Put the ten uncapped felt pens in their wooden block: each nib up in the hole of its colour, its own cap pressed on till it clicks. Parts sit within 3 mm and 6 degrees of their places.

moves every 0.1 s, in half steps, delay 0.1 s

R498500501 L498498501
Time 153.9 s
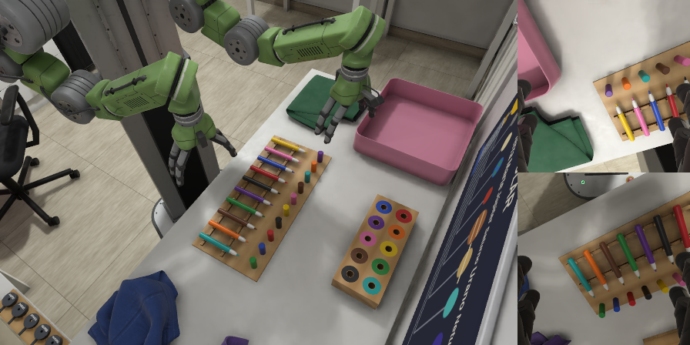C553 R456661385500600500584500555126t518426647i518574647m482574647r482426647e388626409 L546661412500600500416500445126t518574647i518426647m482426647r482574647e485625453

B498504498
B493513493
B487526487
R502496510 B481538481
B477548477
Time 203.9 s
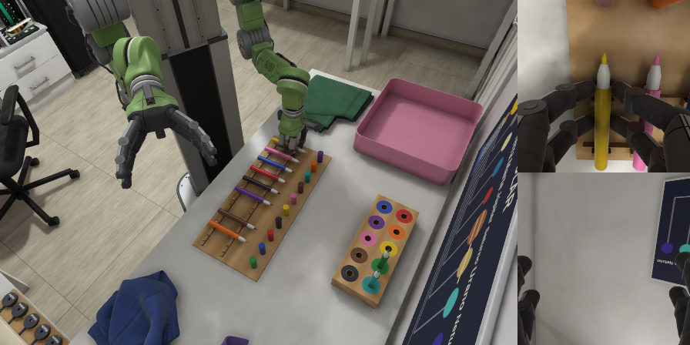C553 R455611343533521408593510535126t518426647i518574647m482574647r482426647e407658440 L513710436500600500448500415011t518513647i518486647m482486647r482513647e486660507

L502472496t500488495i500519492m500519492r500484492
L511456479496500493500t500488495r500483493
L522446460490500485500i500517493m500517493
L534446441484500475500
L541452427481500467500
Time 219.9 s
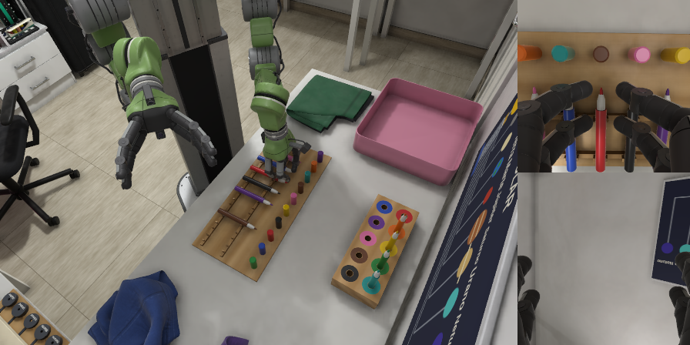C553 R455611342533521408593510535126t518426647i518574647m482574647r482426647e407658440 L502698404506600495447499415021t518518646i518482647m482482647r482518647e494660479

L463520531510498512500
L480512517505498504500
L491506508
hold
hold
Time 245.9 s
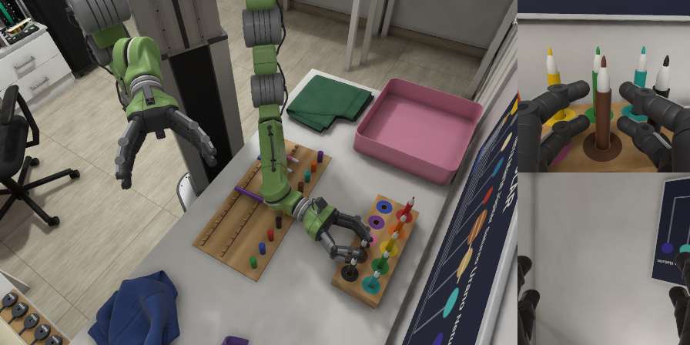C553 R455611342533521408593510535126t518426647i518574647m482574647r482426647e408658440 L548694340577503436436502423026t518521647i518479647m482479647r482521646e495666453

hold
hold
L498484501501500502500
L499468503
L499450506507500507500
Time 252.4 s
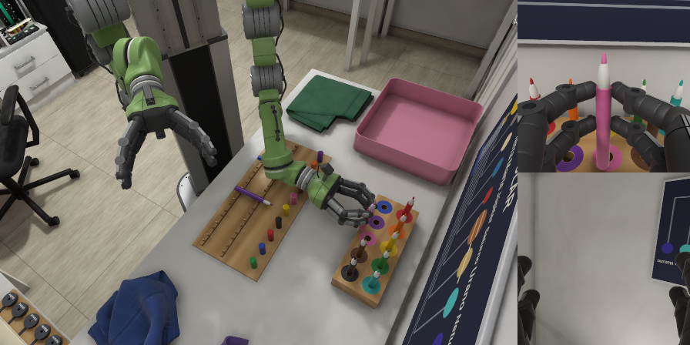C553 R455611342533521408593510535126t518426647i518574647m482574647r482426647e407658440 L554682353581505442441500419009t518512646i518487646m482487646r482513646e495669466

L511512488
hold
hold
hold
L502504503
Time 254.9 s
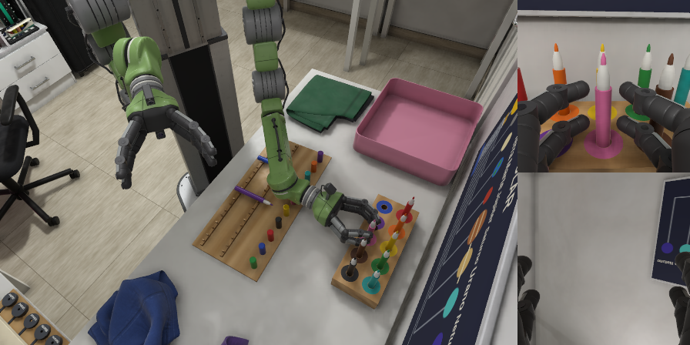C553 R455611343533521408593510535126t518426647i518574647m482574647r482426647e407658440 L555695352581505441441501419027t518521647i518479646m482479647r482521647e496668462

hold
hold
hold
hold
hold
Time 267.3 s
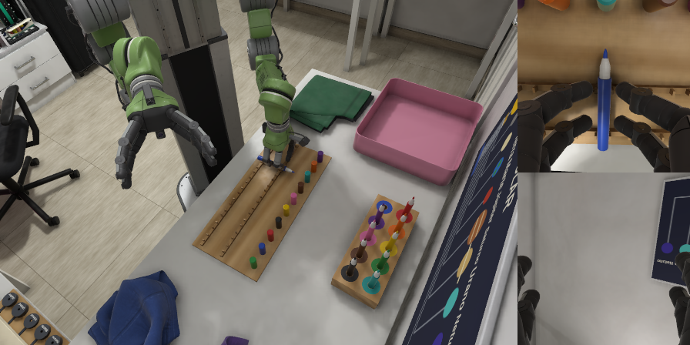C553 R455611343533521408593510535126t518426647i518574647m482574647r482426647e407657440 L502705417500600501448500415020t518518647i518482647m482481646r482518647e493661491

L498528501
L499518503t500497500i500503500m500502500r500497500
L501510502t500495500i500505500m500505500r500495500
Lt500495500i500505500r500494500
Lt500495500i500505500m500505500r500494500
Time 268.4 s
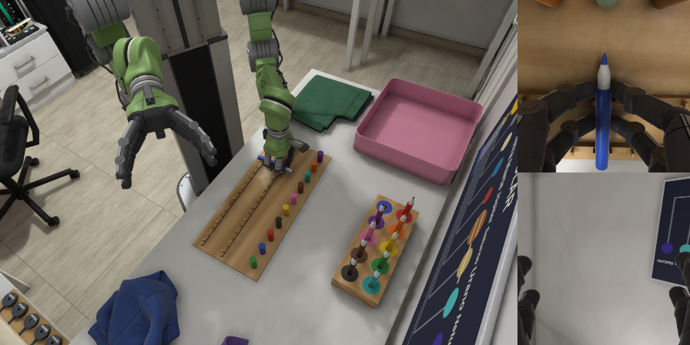C553 R455611343533521408593510535126t518426647i518574647m482574647r482426647e407657440 L502710417500600501448500415010t518513647i518487647m482487647r482513647e493663492

L508446495494500490500r500484493
L519430488487500480500
L534426479480500468500
L548434472475498461500
L559446465476498458500
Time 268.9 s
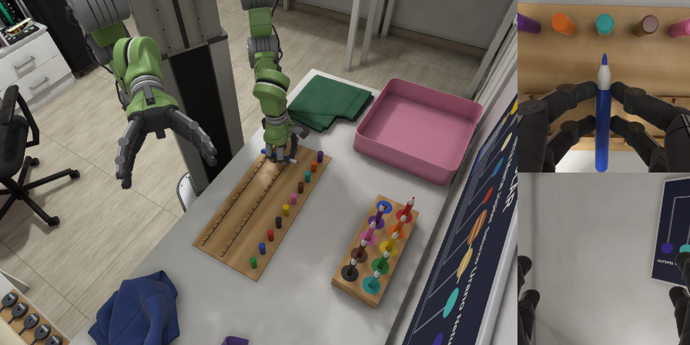C553 R455611343533521408593510535126t518426647i518574647m482574647r482426647e407657440 L508694413517598489448500415010t518512646i518487646m482487646r482512646e493659492

L563456460475500457500
L567464456475500457500
L571472455475500457500
L574478453472500456500
L574484453472500456500
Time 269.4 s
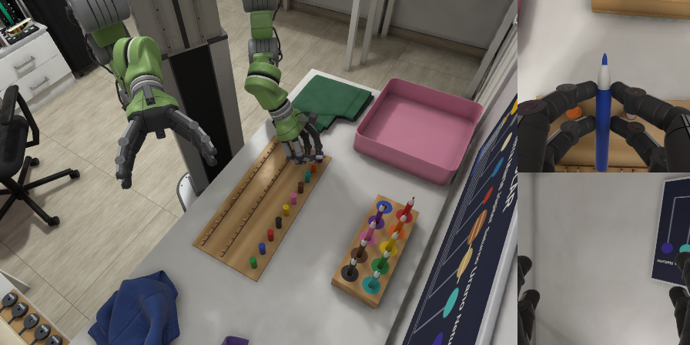C553 R455611343533521408593510535126t518426647i518574647m482574647r482426647e407657440 L527683401552580469449500414010t518512646i518487646m482487646r482512646e493663492

L574488453474500455500
L574492453475500457500
L577496454473500458500
L577500454472500456500
L576506452474500455500
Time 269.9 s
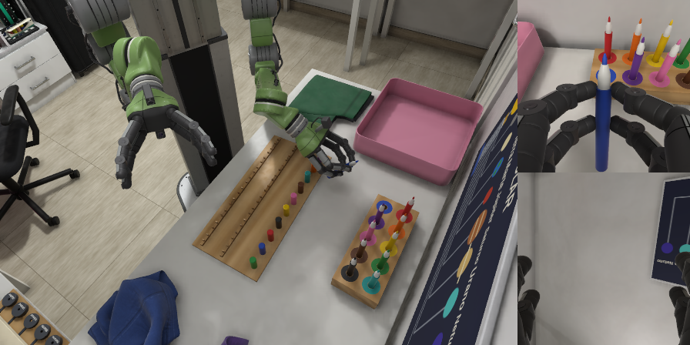C553 R455611343533521408593510535126t518426647i518574647m482574647r482426647e407657440 L546680389575549456450500414010t518512646i518487646m482487646r482512646e493667492

L576508452475500457500
L573512454475500461500
L567516460480500468500
L550518471487502480500
L532516482494502490500
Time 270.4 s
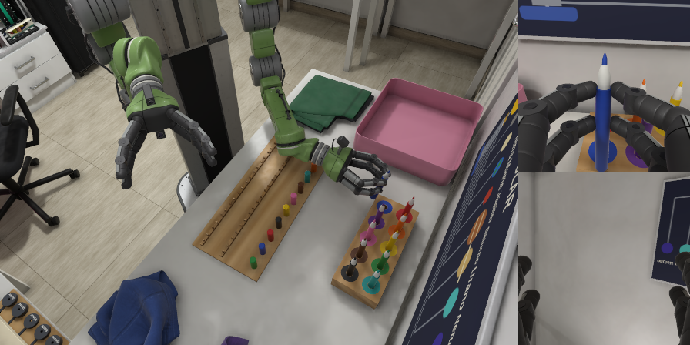C553 R455611342533521408593510535126t518426647i518574647m482574647r482426647e407657440 L567681376587507450450500413010t518512646i518487646m482487646r482512646e495670481

L513510494498500497500
L503504501
hold
hold
L501506502
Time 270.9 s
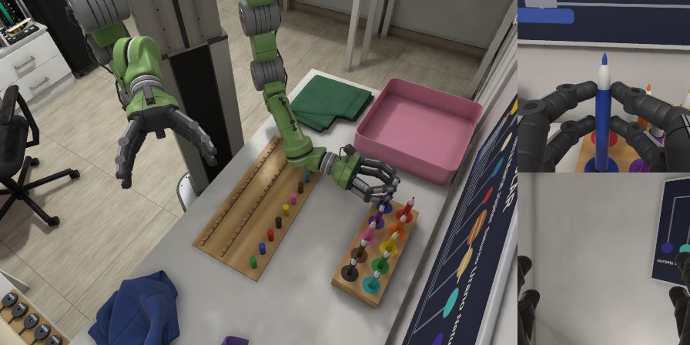C553 R455611343533521408593510535126t518426647i518574647m482574647r482426647e407657440 L570683374586504450450500414010t518512646i518487646m482487646r482512646e496671479

L503512501499500498500
L503516501
L500520500
L498524501
L497530502t500492497i500513495m500511496r500488495
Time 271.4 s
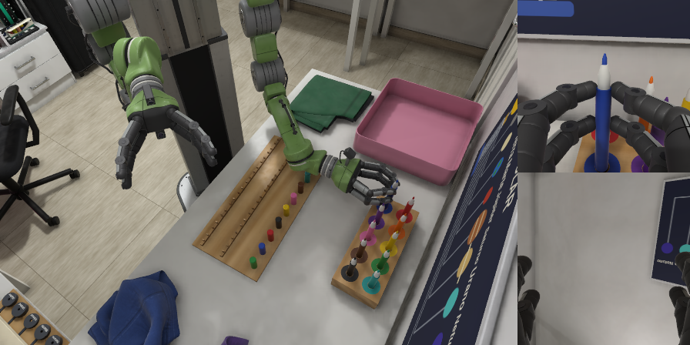C553 R455611343533521408593510535126t518426647i518574647m482574647r482426647e407657440 L571687374586503450450500414010t518512646i518487646m482487646r482512646e496671478

L498530504t500497499i500504499m500504499r500496499
L499524503t500501500i500499500m500499500r500501500
L501514502t500501500m500499500r500501500
L499508503t500502500i500498500m500498500r500502500
L498502501t500502500i500498500m500498500r500502500
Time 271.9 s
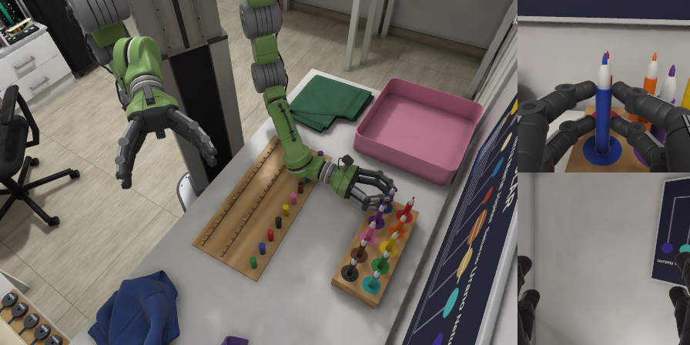C553 R455611343533521408593510535126t518426647i518574647m482574647r482426647e407657440 L570693374586503450450500414013t518514647i518485647m482485646r482514647e496671477

Lt500506500i500494500m500495500r500506500
Lm500495500r500506500
hold
Lt500502500m500497500
Li500499500
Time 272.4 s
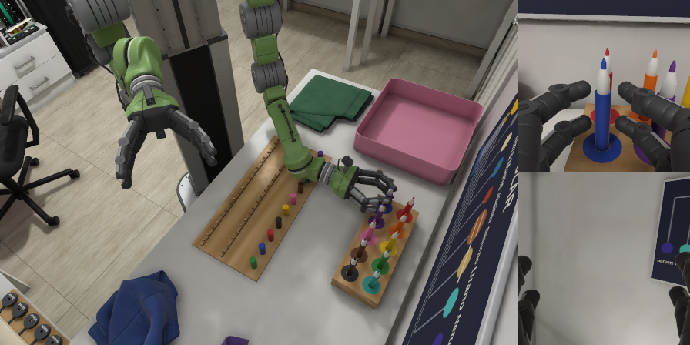C553 R455611343533521408593510535126t518426647i518574647m482574647r482426647e407657440 L570694374586503450450500414025t518520647i518479647m482480646r482520647e496671477

hold
hold
hold
hold
hold
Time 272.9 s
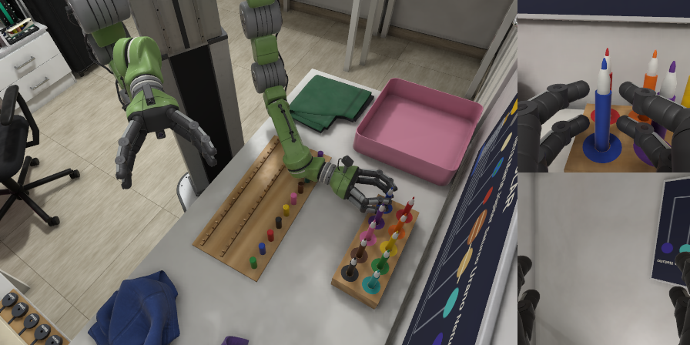C553 R455611343533521408593510535126t518426647i518574647m482574647r482426647e407657440 L570694374586503450450500414026t518521647i518479647m482479646r482521647e496671477

hold
hold
hold
hold
hold
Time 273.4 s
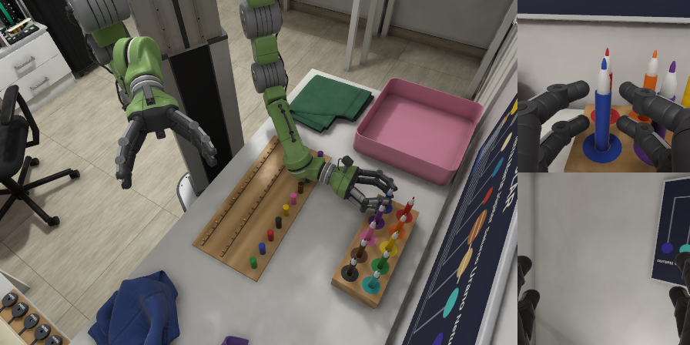C553 R455611343533521408593510535126t518426647i518574647m482574647r482426647e407657440 L570694374586503450450500414026t518521647i518479647m482478646r482521647e496671477

hold
L498482501t500499500i500501500m500501500
L499466503502502503500
L500444504503504517500
L500428504501508532500
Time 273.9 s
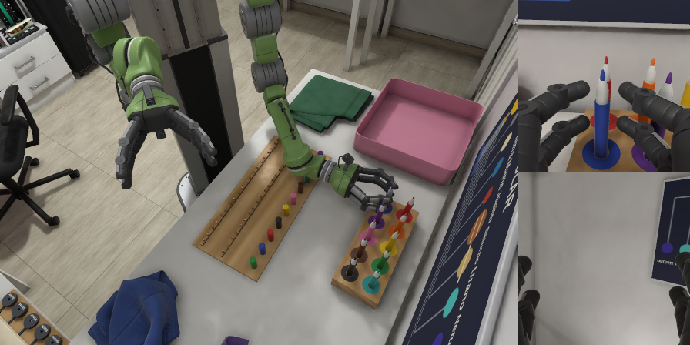C553 R455611342533521408593510535126t518426647i518574647m482574647r482426647e407657440 L570690374586504449449500414025t518521647i518479647m482479646r482521647e496671478

L491434513489506542500
L483454522478502547500
L478472533469494555500
L476480541465490560500
L471484544464484563500
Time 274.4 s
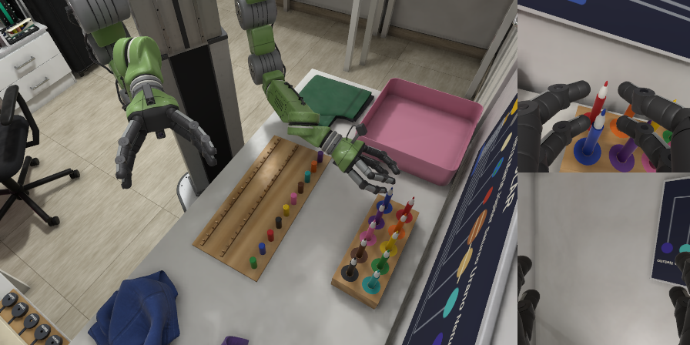C553 R455611343533521408593510535126t518426647i518574647m482574647r482426647e407657440 L567677379577532444456464418024t518520647i518480647m482479646r482521647e493668487

L471484547467480564500e491498523
L471486547468478562500e492498517
L471490547471474563500e491496515
L471490547473470562500e494492509
L471492547476466563500
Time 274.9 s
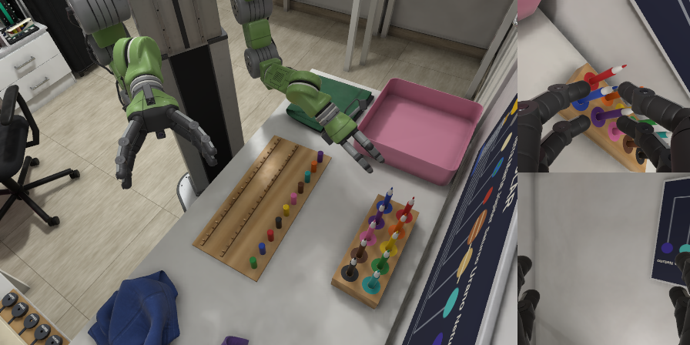C553 R455611343533521408593510535126t518426647i518574647m482574647r482426647e407658440 L558674391562556445503428431024t518520647i518480647m482479646r482521647e491667492

L469494548480462562500
L469496548482460561500
L470498550485456559500
L469500548486452556500
L469506548484448550500
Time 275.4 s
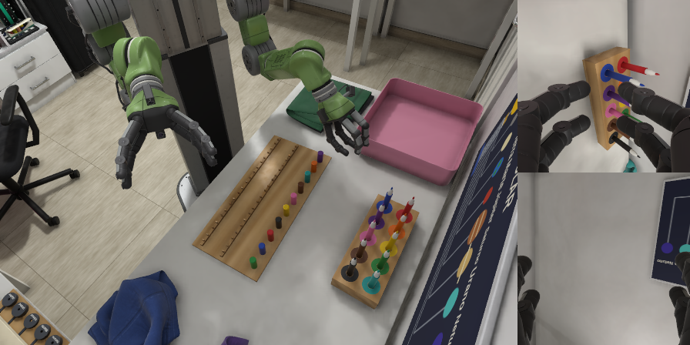C553 R455611343533521408593510535126t518426647i518574647m482574647r482426647e407658440 L550673403546574450558433453024t518520647i518480647m482479646r482521647e491665493

L469512548480444543500
L469520545477440538500
L470528538475440535500
L473538532472440534500
L475546528471440533500
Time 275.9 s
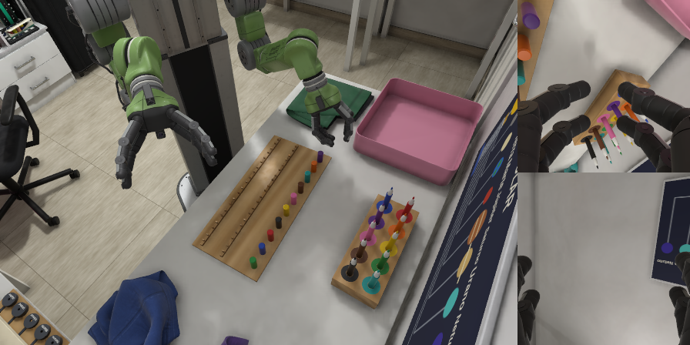C553 R455611343533521408593510535126t518426647i518574647m482574647r482426647e407658440 L541678415538581455592462510024t518520647i518480647m482479646r482521647e485665504

L478548526473440532500
L477548527474440533500
L473550532476448529500
L469550536481460522500
L475542532489478512500
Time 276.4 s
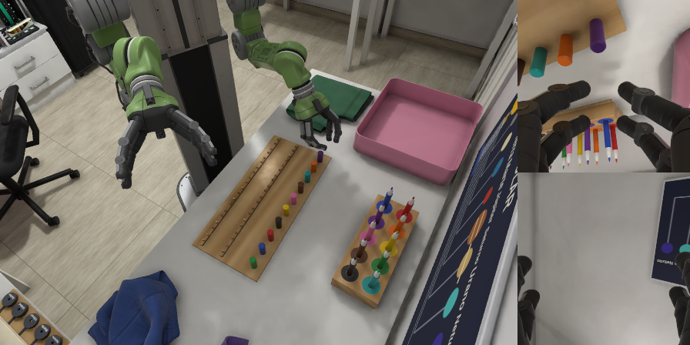C553 R455611343533521408593510535126t518426647i518574647m482574647r482426647e407658440 L535691422538581456580495560024t518520647i518480647m482479646r482521647e479663519

L483530522
L493516511
hold
hold
hold
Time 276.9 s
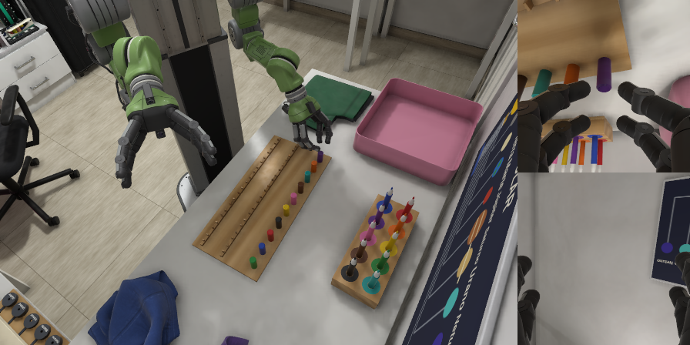C553 R455611343533521408593510535126t518426647i518574647m482574647r482426647e407658440 L532697426538581455576500565024t518520647i518480647m482479646r482521647e478661524

hold
hold
L506506494
L512516485
L516522480
L517524482
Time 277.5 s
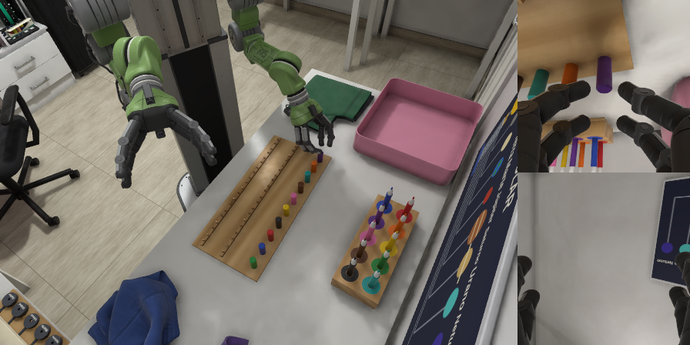C553 R455611343533521408593510535126t518426647i518574647m482574647r482426647e407658440 L533699424538581455576500565024t518520647i518480647m482479646r482521647e478662522

L513520487
L507512493t500497500i500503500m500502500r500496500
L502506496t500495500i500505500m500504500r500494500
Lt500495500i500505500m500504500
L500500500t500495500i500505500m500504500r500494500
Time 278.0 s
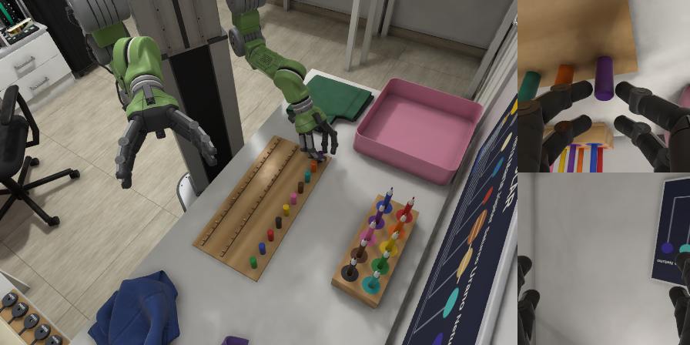C553 R455611343533521408593510535126t518426647i518574647m482574647r482426647e407658440 L536703421538581455576500565017t518516647i518483647m482482646r482517647e479664518

Lt500496500i500505500m500504500
Lt500500499i500501500m500504501
Lt500497498i500505498m500503499r500496498
L500498500t500491496i500513494m500509496r500489495
L500484500t500486494i500520491m500516492r500483491
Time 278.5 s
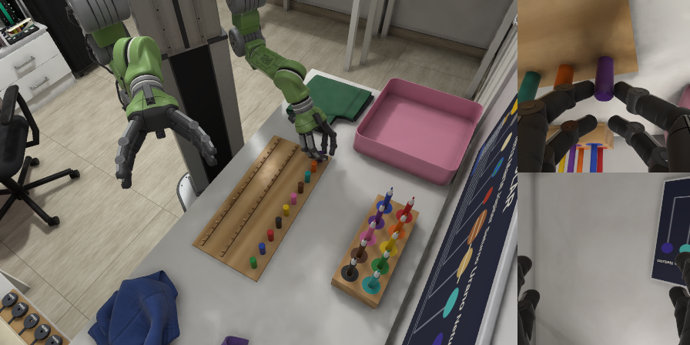C553 R455611343533521408593510535126t518426647i518574647m482574647r482426647e407658440 L536703421538581455576500565013t518515646i518485647m482488646r482510645e479664518

L500466500t500485494i500520491m500515492r500484492
L504440491500498500500m500511495r500489495
L512418474
L525412446500496500500
L537416424500494500500
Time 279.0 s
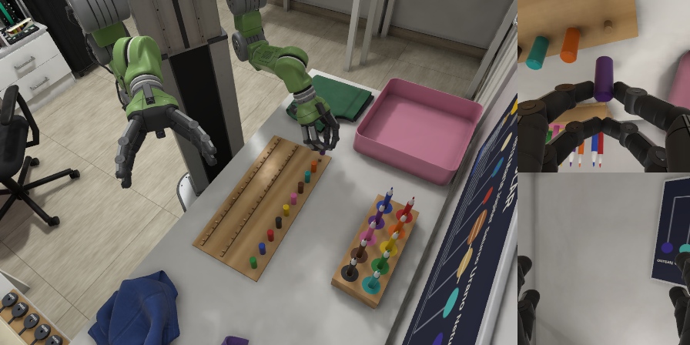C553 R455611343533521408593510535126t518426647i518574647m482574647r482426647e407658440 L538689417539581456575500566011t518513646i518486646m482493643r482504643e481665512

L545428406500494500500
L549440398500494500500
L552452391500494500500
L552460391500496500500
L552466391500496500500
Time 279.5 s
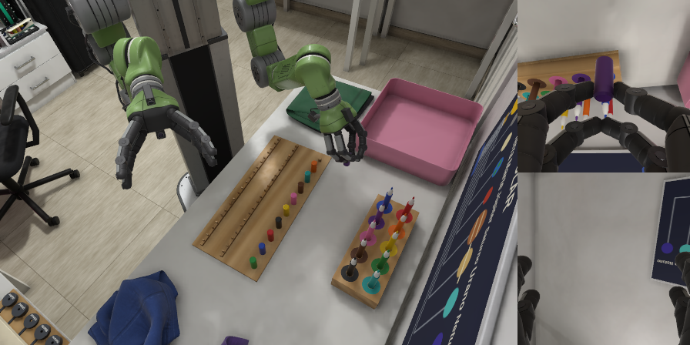C553 R455611342533521408593510535126t518426647i518574647m482574647r482426647e407658440 L551673391541581458571500570011t518513646i518486646m482493643r482504643e497666479

L552472391500494500500
L550480395
L546488407497496499500
L534496434
L519502459
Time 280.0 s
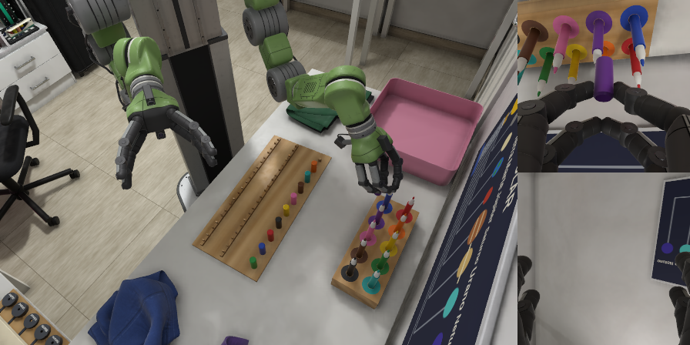C553 R455611342533521408593510535126t518426647i518574647m482574647r482426647e407658440 L565667363543581460568500573011t518513646i518486646m482493643r482504643e511656448

L506502484
hold
L499500503
hold
hold
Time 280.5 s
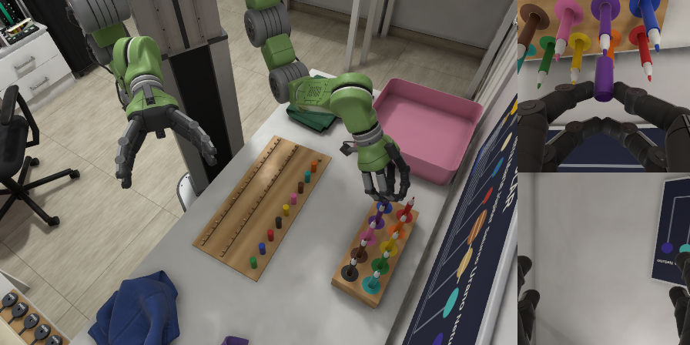C553 R455611343533521408593510535126t518426647i518574647m482574647r482426647e407658440 L566668360543581460568500573011t518513646i518486646m482493643r482504643e512655447

L501504502
L501512502498500501500
L499522503
L499528503t500490497i500515494m500508497r500492497
L499528503t500497499i500505498m500503499r500497499
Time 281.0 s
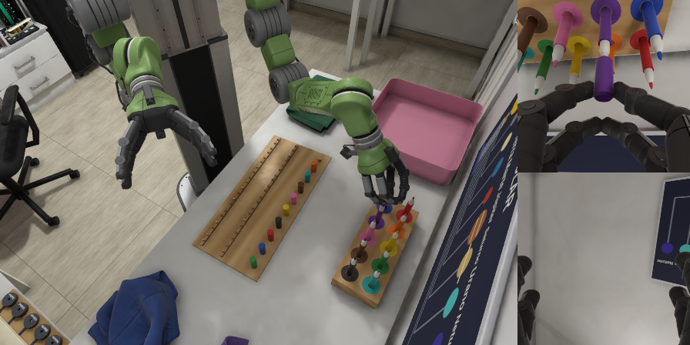C553 R455611343533521408593510535126t518426647i518574647m482574647r482426647e407658440 L566672360542581459568501573011t518513646i518486646m482493643r482504643e511657448

L499526503t500501500i500499500m500499500r500501500
L499518503t500501499r500501500
L498510501t500501500i500498500m500498500r500502500
Lt500502500i500498500m500498500r500502500
L498496501t500504500i500496500m500496500r500504500
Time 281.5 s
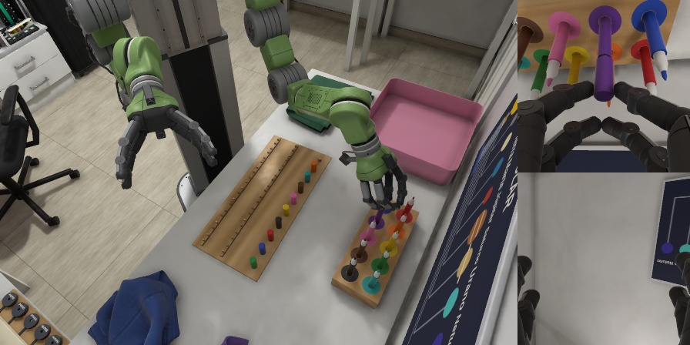C553 R455611343533521408593510535126t518426647i518574647m482574647r482426647e407658440 L566677360542581459568501573017t518516646i518483647m482490644r482506643e510658450

L498480501
L498468501t500497500i500503500m500497503r500503503
L498470501i500505500m500499503
L499480503
L499488503t500495500i500505500m500504500r500497501
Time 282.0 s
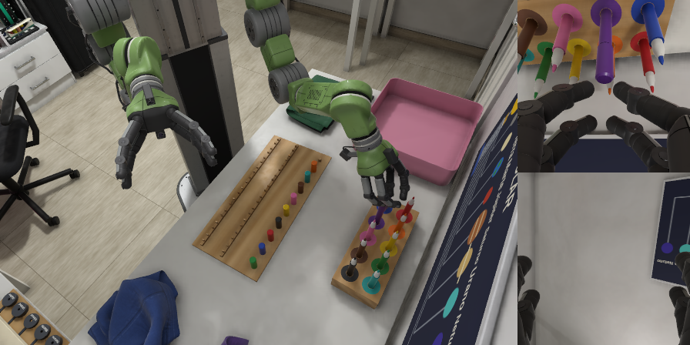C553 R455611343533521408593510535126t518426647i518574647m482574647r482426647e407658440 L566672360542581459568501573015t518515646i518484647m482486646r482511646e511657448

Lt500495500i500505500m500505500r500496500
L498500501i500505500m500505500r500495500
Lt500495500i500505500m500505500r500495500
L498502501t500495500i500505500m500505500
L499502503i500505500m500505500
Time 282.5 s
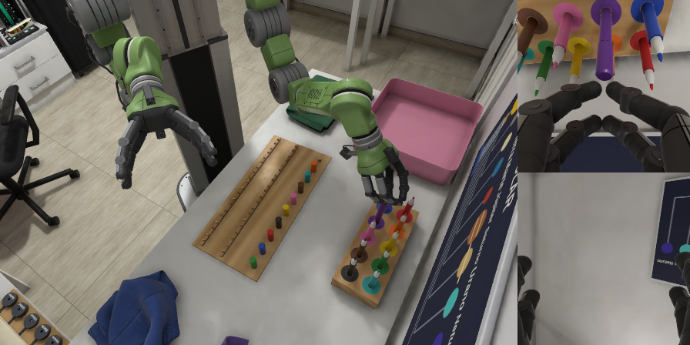C553 R455611343533521408593510535126t518426647i518574647m482574647r482426647e407658440 L566671360542581459568501573000t518507646i518491647m482492647r482506647e511656448

L499504503t500499500i500503499m500504499r500496499
L499506503t500494497i500510496m500511495r500489495
L498514501t500489495i500517492m500518491r500482491
L498524501t500489495i500516492
L498536504t500491496i500512494m500514493r500485493
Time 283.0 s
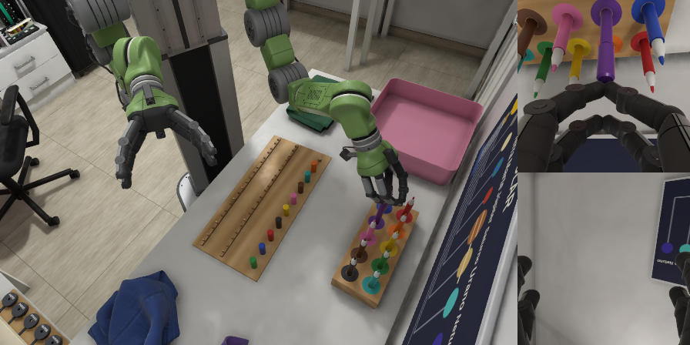C553 R455611343533521408593510535126t518426647i518574647m482574647r482426647e407658440 L566672360543580459568501573000t518506646i518495646m482494647r482505647e511657449

L498546504501500502500t500487493i500518491m500520489r500478489
L499546503t500486493m500521489r500478488
hold
hold
hold
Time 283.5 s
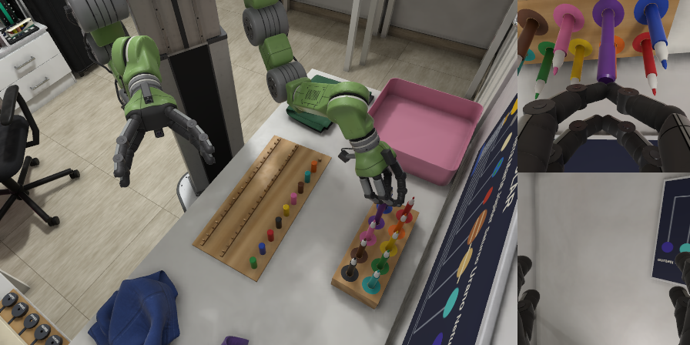C553 R454610343533521408593510535126t518426647i518574647m482574647r482426647e407658440 L565673360543579457568502573000t517507646i518496644m482494647r482504647e511657449

L502518503t501488494i500514494m500518490r500482490
L500494504t501498497i500502499m500505495r500495495
L500484504t501510500i500488502m500491499r500511499
L496480509t500514501i500484502m500486500r500516500
L479488530t500512501
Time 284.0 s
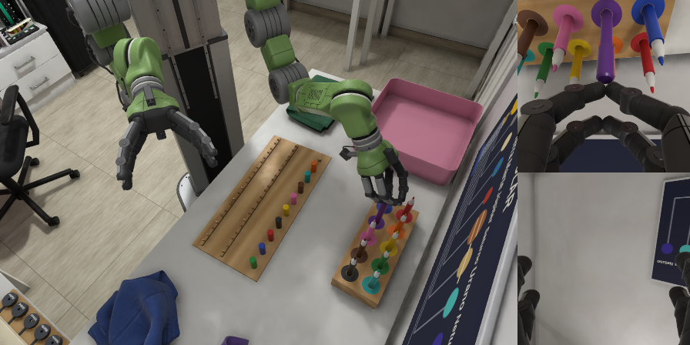C553 R456611342533521408593510535126t518426647i518574647m482574647r482426647e407658440 L566671361542581459568502573010t518514646i518489645m482488645r482511646e511657449

L462498552500502500500
L449516573500504500500
L440530588500506500500
L435540595502506499500
L435542595502506499500
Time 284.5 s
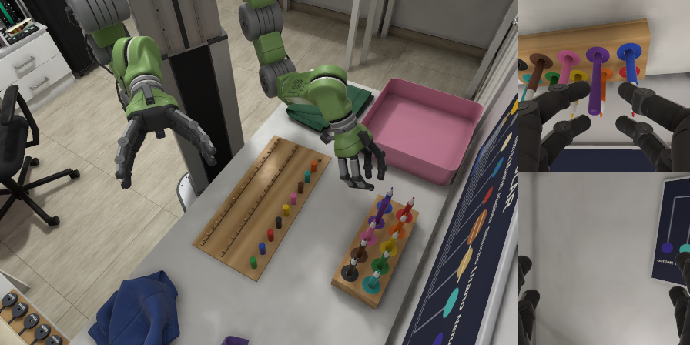C553 R455611343533521408593510535126t518426647i518574647m482574647r482426647e407658440 L552676380541581457571501570025t518520646i518480647m482480647r482520647e501665468

L434546594502506499500
L432548595502508499500
L432548595500508500500
L437548594501506502500
L443550586503504501500
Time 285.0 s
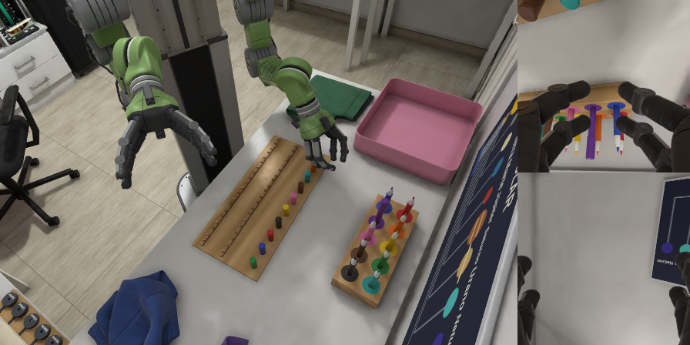C553 R455611343533521408593510535126t518426647i518574647m482574647r482426647e407658440 L535688405539581455575500566025t518520646i518480647m482480647r482520647e489668500

L450546574502504499500
L464536551500504500500
L480526529
L491514513
L498504504
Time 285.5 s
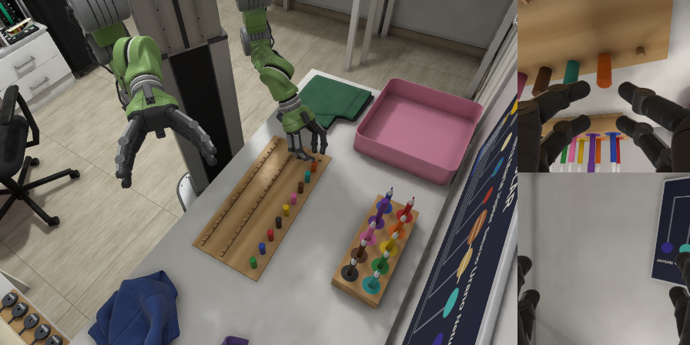C553 R455611343533521408593510535126t518426647i518574647m482574647r482426647e407658440 L526697416538581455577500564025t518520646i518480647m482480647r482520647e487664517

hold
hold
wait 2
L504508495
L511516488
L515522483
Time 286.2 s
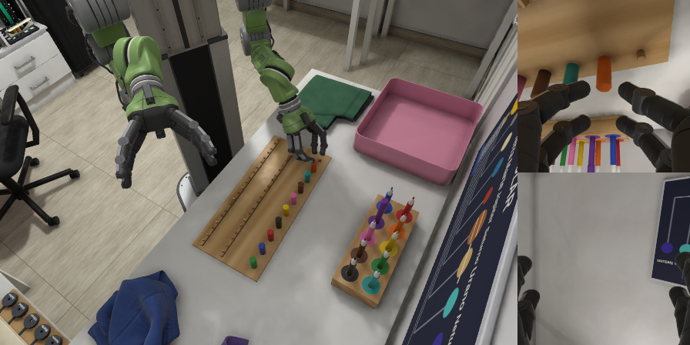C553 R455611343533521408593510535126t518426647i518574647m482574647r482426647e407658440 L528699415538581455577500564025t518520646i518480647m482480647r482520647e486665517

L514524481
L510520486
L506512491t500498500i500503500m500503500r500497500
L502506496t500496500i500505500m500505500r500495500
L502502499t500496500i500505500r500495500
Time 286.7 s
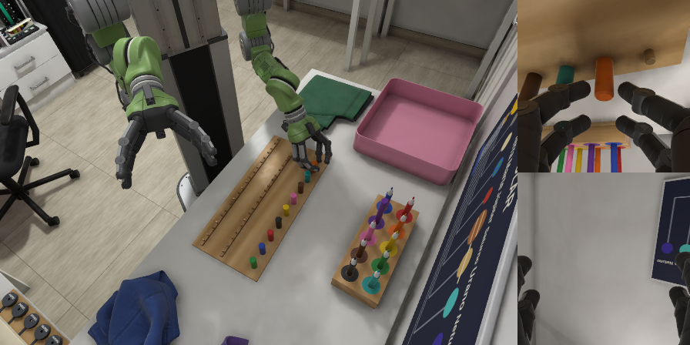C553 R455611343533521408593510535126t518426647i518574647m482574647r482426647e407658440 L530703412537581455577500564021t518519646i518482647m482482647r482518647e486666513

Lt500496500i500505500m500505500r500495500
Lt500496500i500505500m500505500r500495500
Lt500499500i500502500m500501500r500498500
Lt500495498i500508497m500507497r500493497
L498496501t500491496i500515493m500512494r500488494
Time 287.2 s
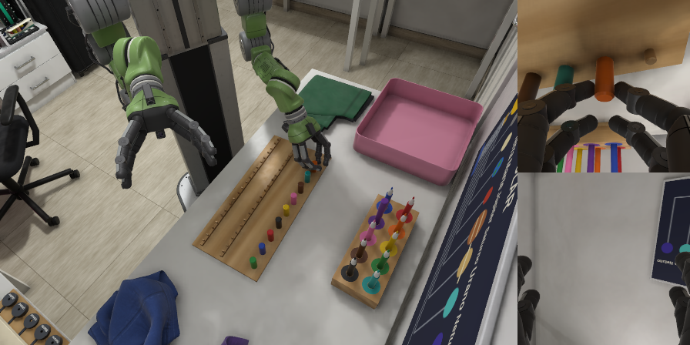C553 R455611343533521408593510535126t518426647i518574647m482574647r482426647e407658440 L530703412537581455577500564015t518516647i518485647m482487647r482513647e486666513

L498484501t500488495i500518492m500515493r500485493
L502468499
L512446485t500487495i500518493m500510496r500489496
L525430468500498500500i500517493m500510496
L541422446500494500500
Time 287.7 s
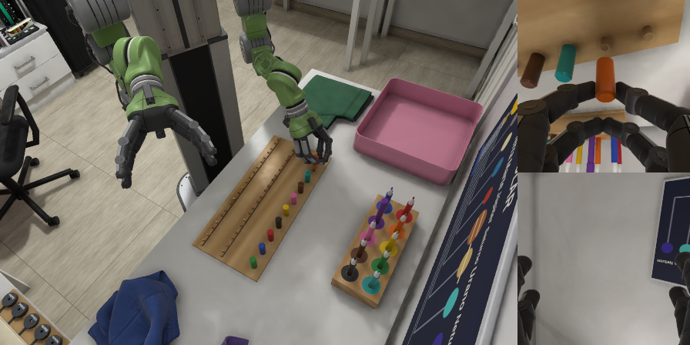C553 R455611343533521408593510535126t518426647i518574647m482574647r482426647e407658440 L532695410538581455577500564010t518514646i518488646m482494643r482505643e487667510

L555422430500494500500
L565424419500494500500
L566430413500492500500
L568436412500492500500
L569440411500492500500t500487494i500518492m500512494r500489494
